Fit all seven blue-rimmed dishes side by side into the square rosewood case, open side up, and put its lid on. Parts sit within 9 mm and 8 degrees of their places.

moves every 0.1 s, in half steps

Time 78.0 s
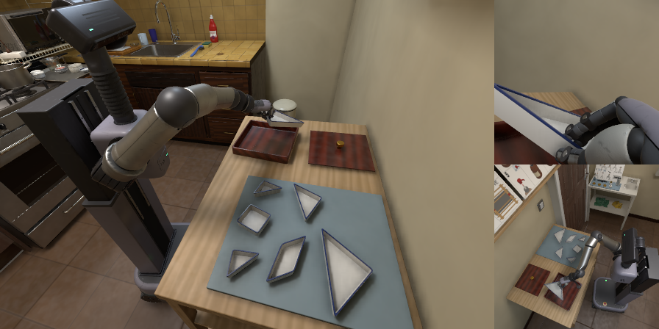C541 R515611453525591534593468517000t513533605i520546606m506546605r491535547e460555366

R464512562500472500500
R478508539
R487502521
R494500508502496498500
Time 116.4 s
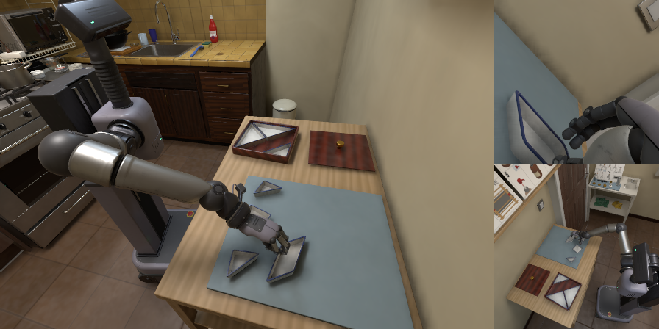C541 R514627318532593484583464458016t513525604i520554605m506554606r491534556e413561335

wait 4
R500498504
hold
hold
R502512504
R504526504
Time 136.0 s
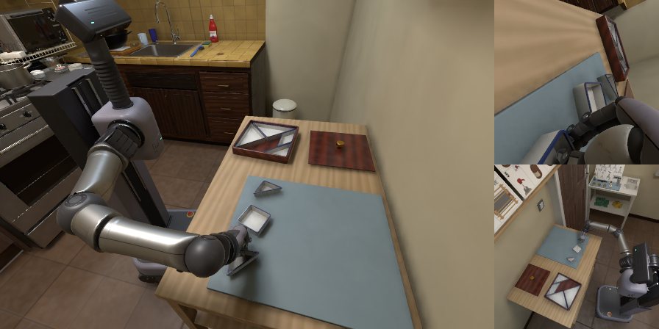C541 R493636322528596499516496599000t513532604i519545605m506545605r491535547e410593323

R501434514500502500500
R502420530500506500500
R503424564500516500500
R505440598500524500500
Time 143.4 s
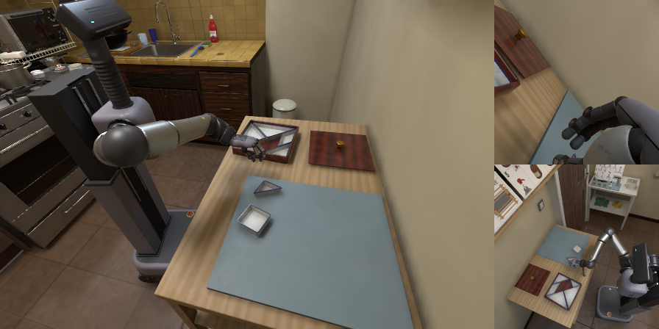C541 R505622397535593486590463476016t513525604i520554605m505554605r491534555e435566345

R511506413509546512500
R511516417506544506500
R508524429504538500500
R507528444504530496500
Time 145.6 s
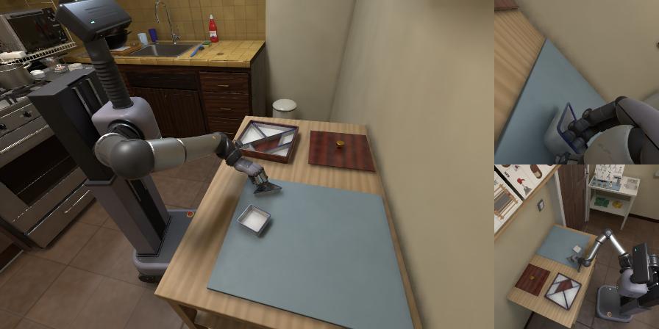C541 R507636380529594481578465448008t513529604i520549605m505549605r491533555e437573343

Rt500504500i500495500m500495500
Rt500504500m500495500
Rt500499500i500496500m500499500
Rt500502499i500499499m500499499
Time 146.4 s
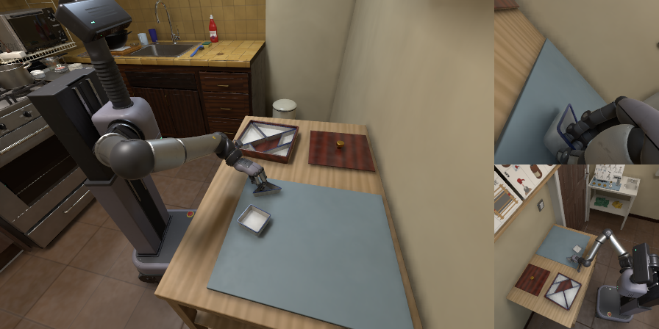C541 R507636380529594481578466448000t513533604i520546605m505545605r491534553e437573343

Rr500500498
Rr500500498
Rr500500498
hold
Rm500495498r500501498
R500496502
R500482502
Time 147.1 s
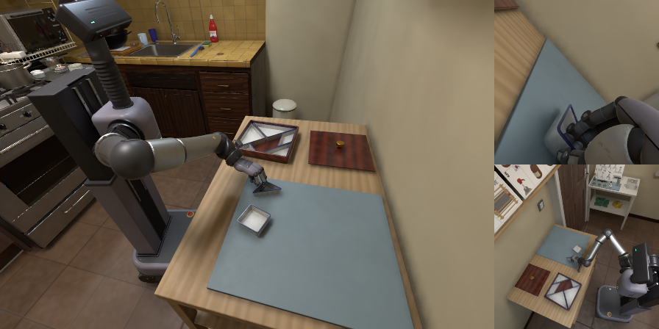C541 R507636380529594481578466448000t513533604i520546605m505545605r491534549e437573343

R500462504500498500500r500501498
R501438514500494500500
R504424528500488500500
R509430556500476500500
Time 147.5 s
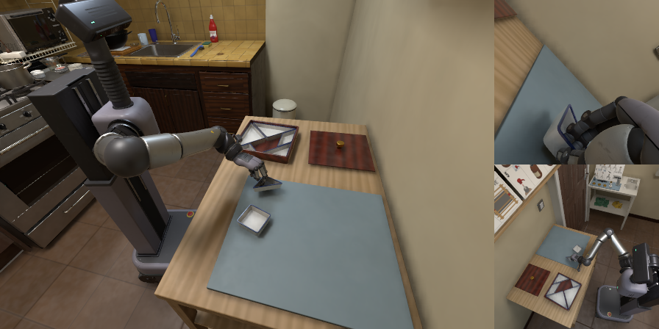C541 R507629382529594482580466450000t513533604i520546605m505545605r491535547e435570343

R514446581500466500500
R518470601500456500500e520488527
R520484609500452500500
R520494611500450500500
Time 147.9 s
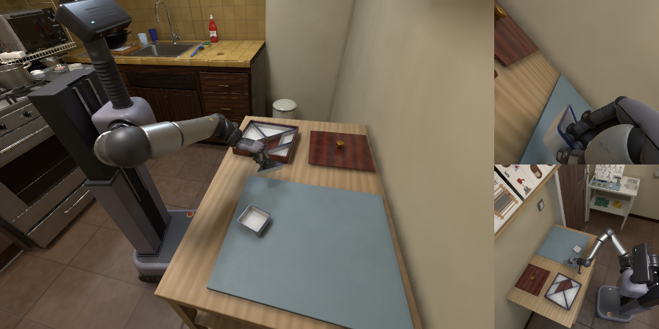C541 R510623395532594488588466467000t513533604i520546605m505545605r491535547e437567346

R520498613500450500500
R520498615500450498500
R520498613500452498500
R520498613500450498500
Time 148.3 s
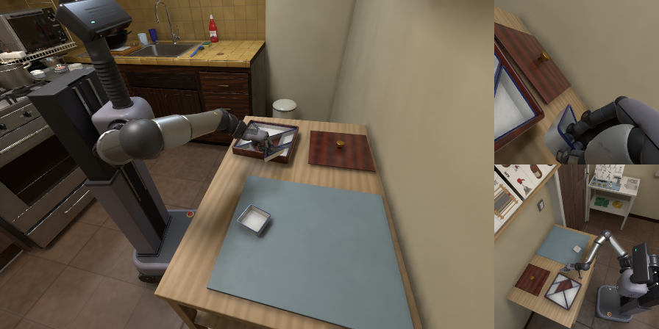C541 R513623412534594497594466491000t513533604i520546605m505545605r491535547e441566353

R520500611500450500500
R520498613500450500500e534510544
R520500611500452500500
R520502603500456500500
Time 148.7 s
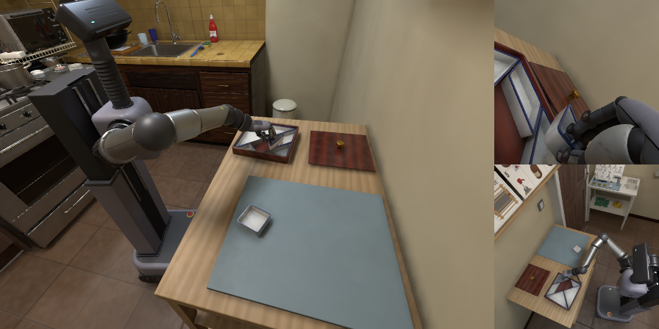C541 R517623430534594505593466516000t513533604i520546605m505545605r491535547e447567360

R517508593502460500500
R514510575502466500500
R509510558502474498500
R506506536500484498500
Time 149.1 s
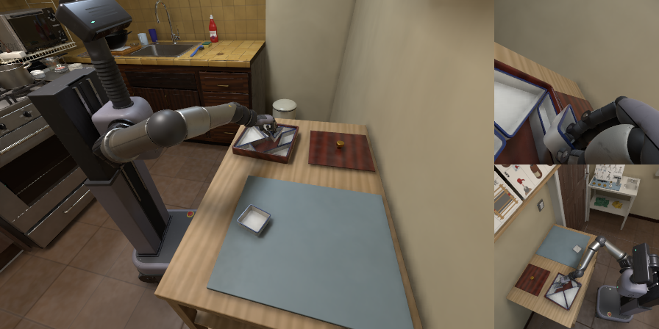C541 R520624443532594512588466534000t513533604i520546605m505545605r491535547e451568366

hold
hold
hold
Rt500510496r500501500
hold
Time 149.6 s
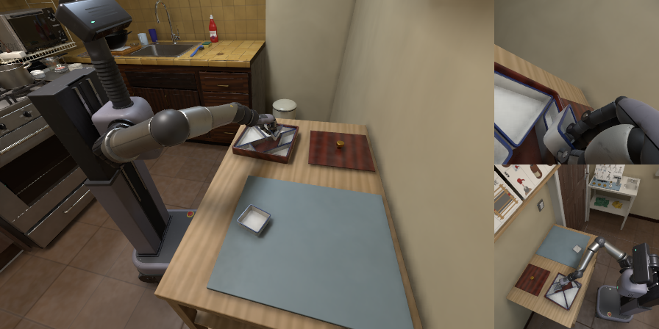C541 R520625445532594513586466537000t513533604i520546605m505545605r491536547e452569367

R498500502502498500500
R498506502502494500500
R498514502502488500500
R498524502500486500500
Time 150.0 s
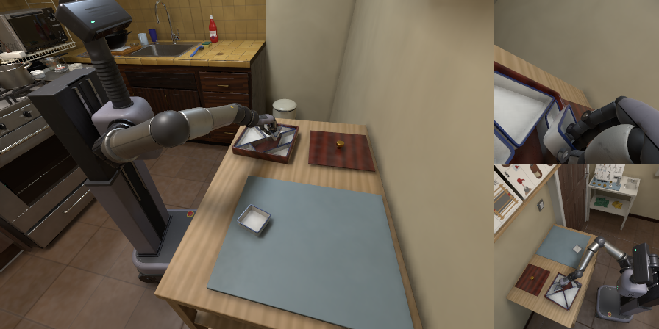C541 R520626445531594514586465539000t513533604i520546605m505545605r491536547e452570367

R498532502500486500500
R498536502
R498536502
R500536504
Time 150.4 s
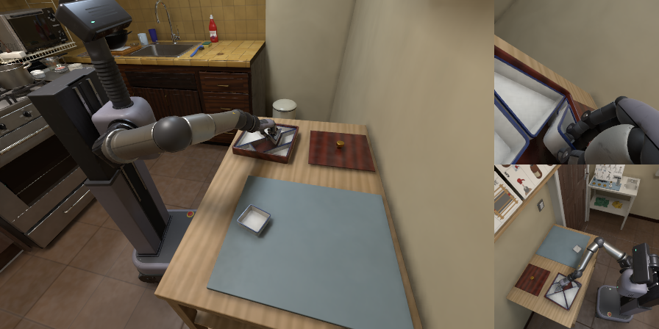C541 R520631445530594516583466544000t513533604i520546605m505545605r491536547e453573366

R502532506
R504530506500498500500
R502526506
R500518504
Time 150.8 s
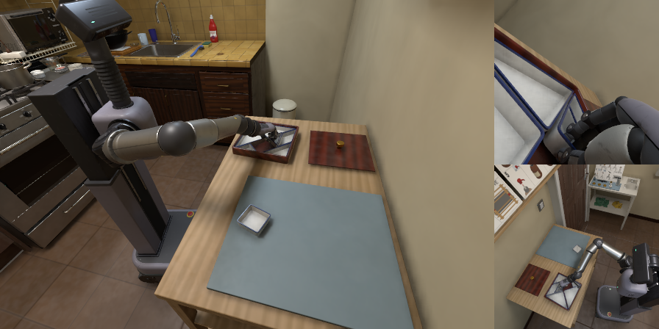C541 R521636446530594517583466544000t513533604i520546605m505545605r491536547e454576366

hold
hold
hold
R498500500500502500500
R496498500500504500500
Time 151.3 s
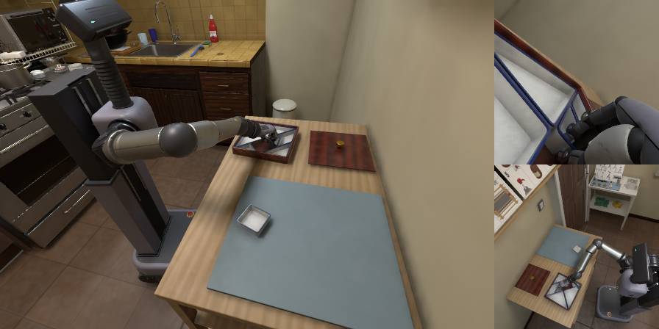C541 R521638446530594517583466544000t513533604i520546605m505545605r491536547e455577366

R494498500500508500500
R492498500500508500500
hold
hold
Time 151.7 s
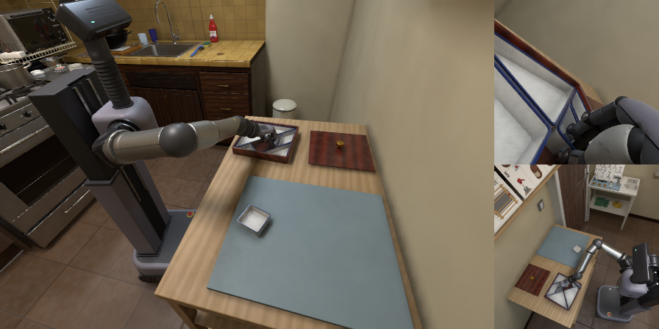C541 R520637446531594516584466541000t513533604i520546605m505545605r491536547e455577366

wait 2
Rt500507498i499496499m500496498
R498496502t500502499i500499499m500498499
Rt500499500i500501500m500501500
Rt500498500i500502500m500502500
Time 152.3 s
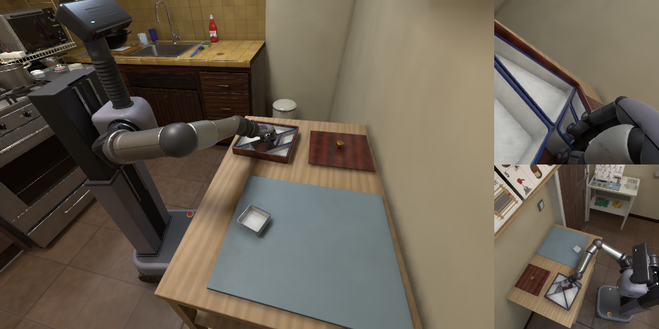C541 R520637446531594515585466541002t512532604i520546605m505546605r491536547e455577366

Rt500497500i500504500m500504500
Rt500496500i500505500m500505500
Rt500495500i500505500m500506500r500499504
hold
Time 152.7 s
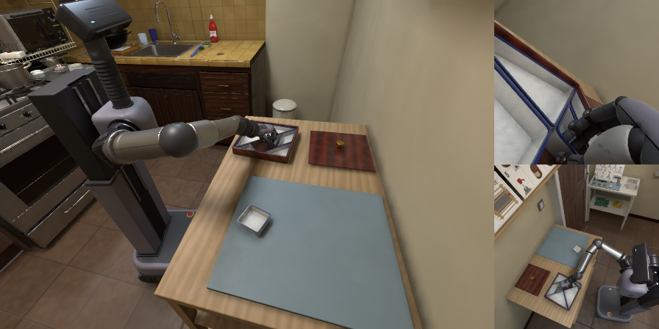C541 R520637446531594515584466541011t512528604i520551605m505551605r491536548e455577366

R500496500i500502500m500503500r500499504
R498476500r500499504
R498454498500502500500r500499504
R495426484500506500500
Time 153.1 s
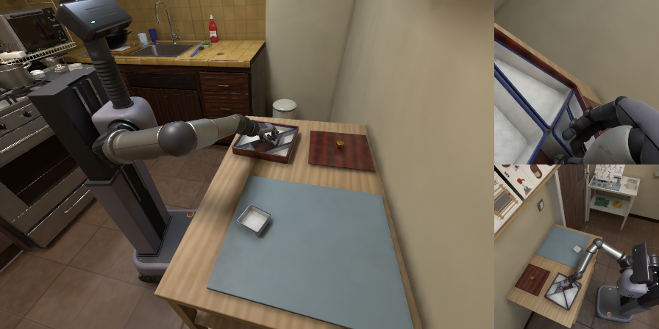C541 R520635446531594515585466541015t512526604i520553605m505554605r491534553e454576366

R488414463500514500500r500499502
R480424427502524498500
R470448395502534496500
R463474374502542494500
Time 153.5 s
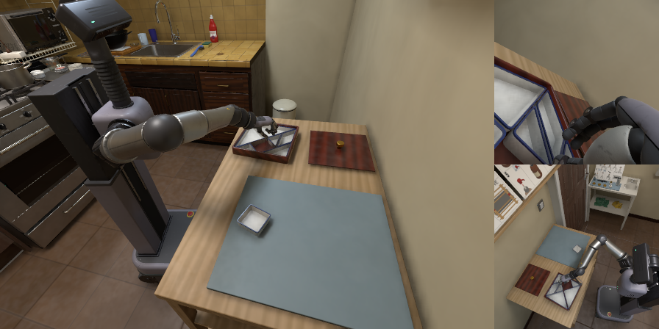C541 R518623437533594513588465532016t512525604i520553605m505554605r491533555e448569360

R461490364502544492500
R460498360502546492500
R460498360502546492500e435524413
R458500360502548494500
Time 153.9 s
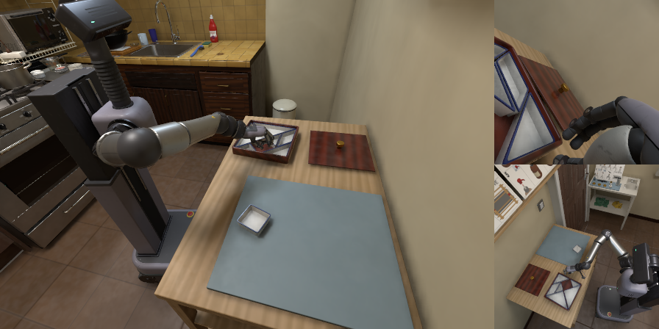C541 R512622415539592505591460510016t512525604i520553605m505554605r491533555e439570346

R458500360502548496500
R458500360500548498500
R460500362500546502500
R458500362498546504500
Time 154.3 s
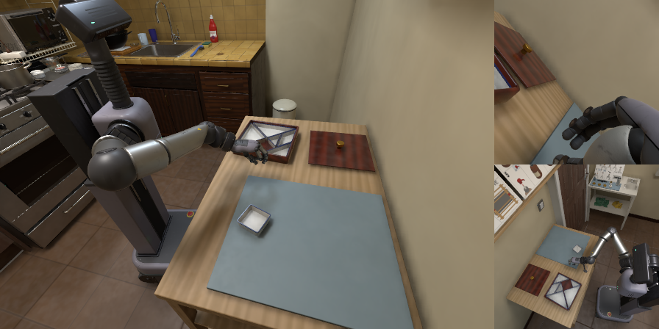C541 R506622393541591496590459486016t512525604i520553605m505554605r491533555e427574335

R458500362500546508500
R458500362500546508500
R459504364500546508500
R461514374500542508500
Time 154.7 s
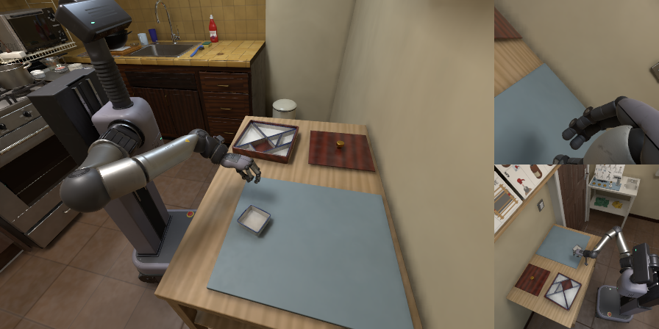C541 R499622371536593487585462464016t512525604i520553605m505554605r491533555e415581327

R466524390500538506500
R473528411500530504500
R478526435498522502500
R488516459498514502500
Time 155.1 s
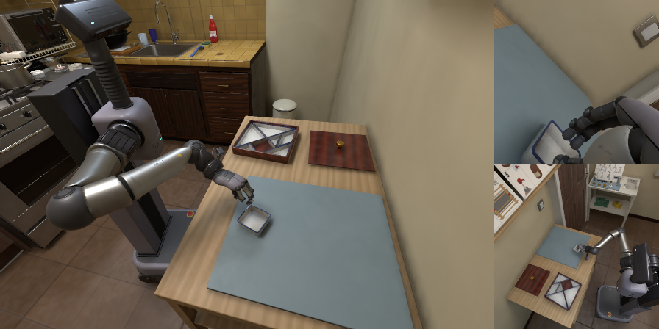C541 R494626355530594482579465450016t512525604i520553605m505554605r491533555e407589322

R493508480
hold
hold
hold
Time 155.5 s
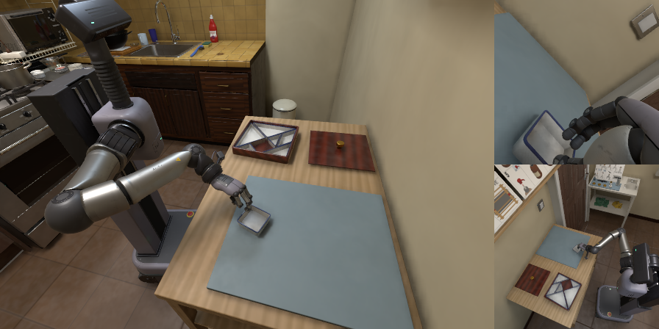C541 R493627352529594480577465447016t512525604i520553605m505554605r491533555e406590322

R500518502500502498500
R498536502
R498548502t501504499i500499500m500497499
R498544502t500501501m500498500
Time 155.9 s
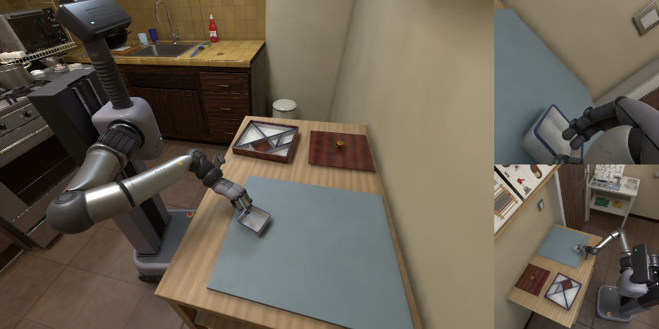C541 R493632352530593480577464447013t513527604i520553605m505553605r491533555e406591322

R498530502t500503499m500498499
R500516502t501507498i500497499m500496499r500500498
Rt500499500i500499500m500500501r501500500
R500502502t500501501i500498501m500497501r500500501
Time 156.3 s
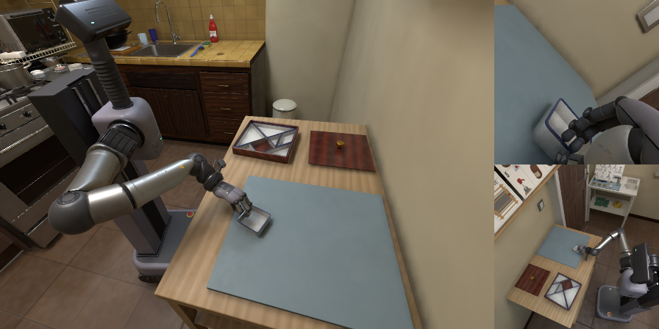C541 R493635352530593480577464447007t513531603i520551604m505550605r491533554e407591322

Ri500498501m500496501
Rt500502501i500496501m500494500
Rt500504500i500494499m500494499
Rt500505500i500494500m500497500
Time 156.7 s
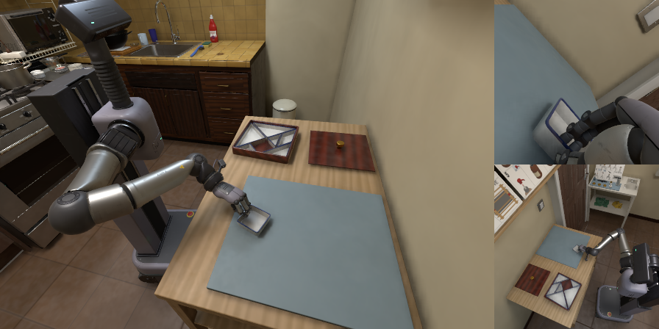C541 R493635352530593480577464447003t513531605i520546605m505545606r491533556e407591322

Rt500501499m500499499
Rt500506498i499498499m500497498r500500499
Rt501510496i499495497m500494497r500500497
Rt501513495i499495497m499493497
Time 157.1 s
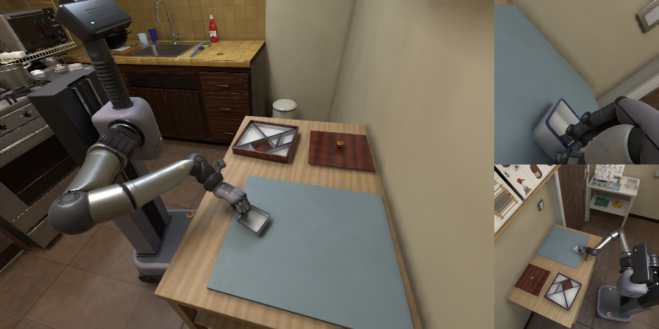C541 R493636352530593480577464447000t513532604i520545605m506545605r491533554e407591322

Rm499494497
Rt501512496m499494497r500500498
Ri498494498r500500498
Rr500500498
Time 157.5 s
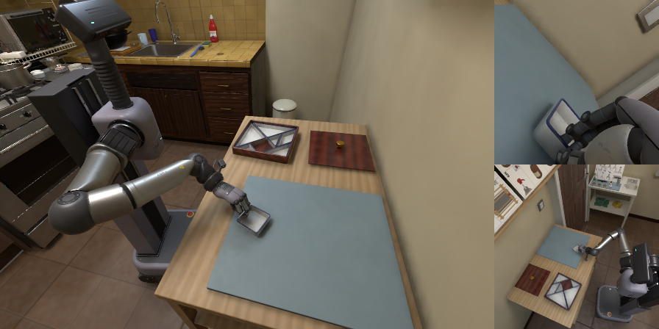C541 R493636352530593480577464447000t513532604i520545605m505545605r491533552e407591322

Rr500500498
hold
R500494502r500501498
R500478502
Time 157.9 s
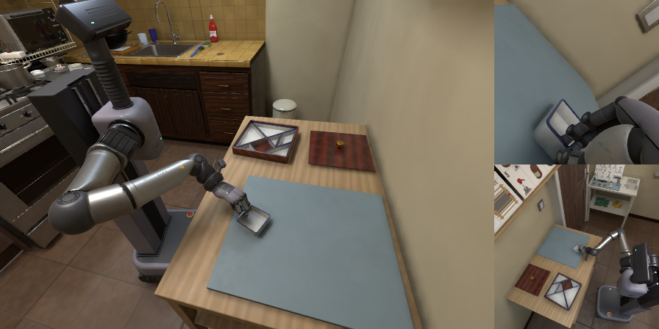C541 R493635352530593480577464447000t513532604i519545605m505545605r491534549e407591322

R500458504
R499432518498504498500r500501498
R498416538498510498500
R496424576498518500500e572418538
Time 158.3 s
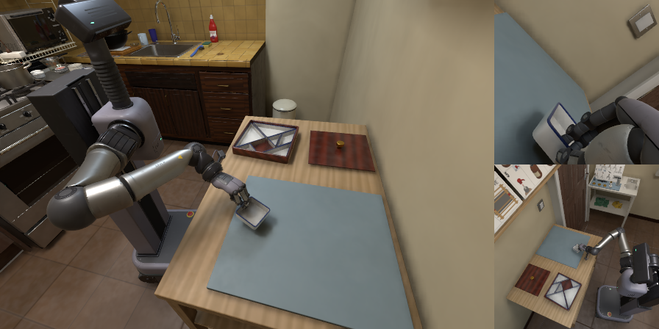C541 R493626355530593479575464445000t513532604i519545605m505545605r491535548e408588323

R494446610500528500500
R490472639500534502500
R486488651500536500500e639384633
R478494655500536500500e625384661
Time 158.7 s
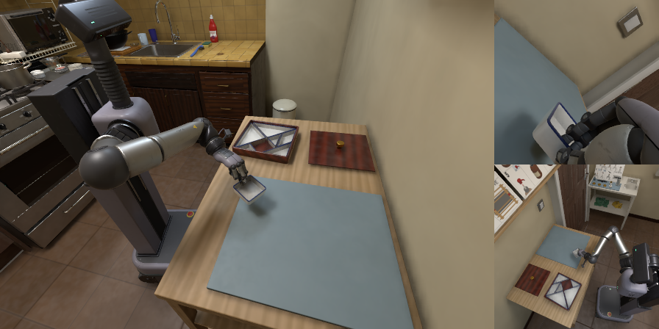C541 R492621375525593475565464432000t513532604i519545605m505545605r491535547e426572335

R472496656500536500500e602388683
R466498654498538500500e577398700
R462498652498538500500e551414705
R460502640498538500500e529434699
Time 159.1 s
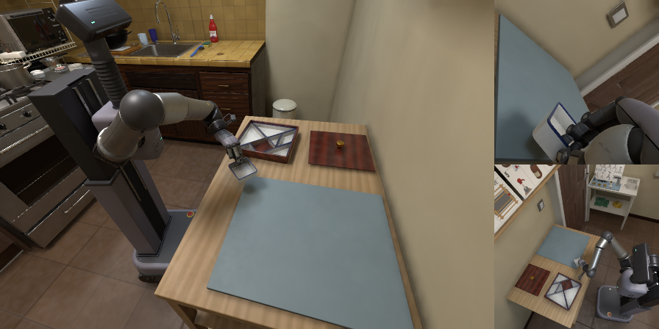C541 R487621398520593470550464421000t513532604i519545605m505545605r491535547e440555364

R459504628500534500500e510452680
R464508604500528500500e496468648
R470510580500522500500e490480615
R481508549e490488573
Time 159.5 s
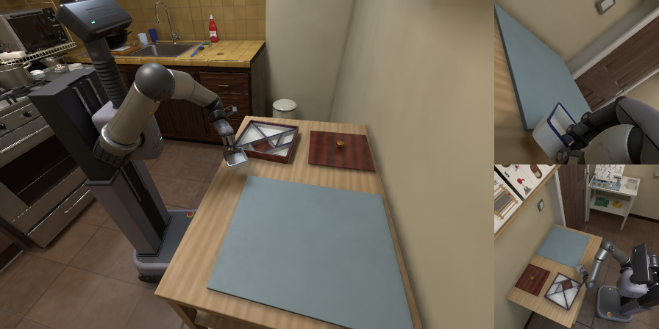C541 R482622414515593467537463415000t513532604i519545605m505545605r491535547e441549389

hold
R494500508
hold
hold
hold
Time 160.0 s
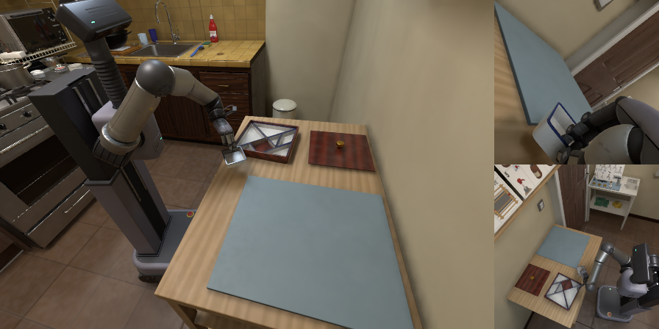C541 R481622415514593467536464414000t513532604i519545606m505545605r491535547e441548394

B503503500
B510511500
R500500502500500500500 B520523500
R504500508 B529534500
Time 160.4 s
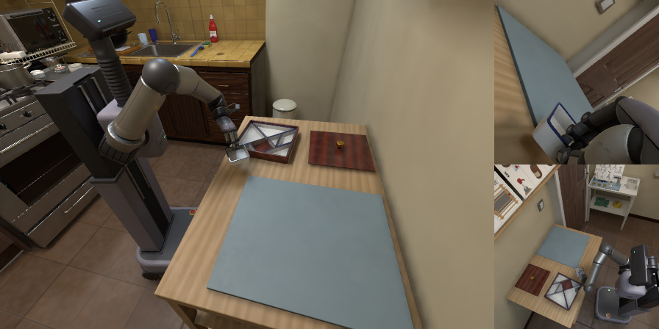C541 R486622420515593467536464414000t513532604i519545606m505545605r491535547e444548398

B536542500
B540546500
B540545500
B536541500
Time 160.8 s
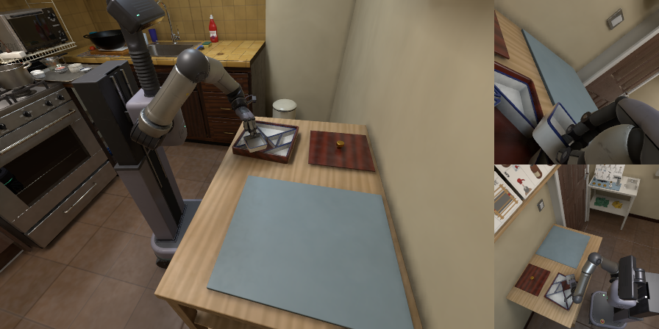C541 R503622440514593467536464414000t513532604i519545606m505545605r491535547e460548415

B528532500
B519522500
hold
hold
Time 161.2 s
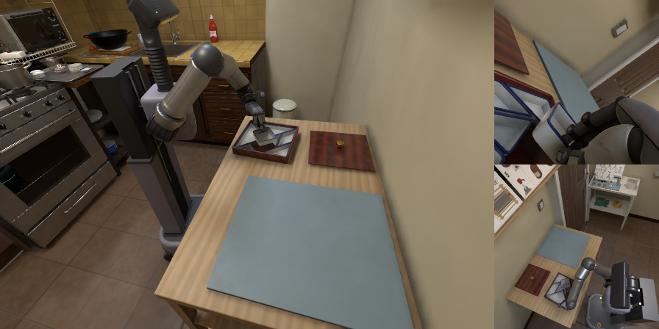C541 R510622447514593467536464414000t513532604i519545606m505545605r491535547e469548425

hold
hold
hold
hold
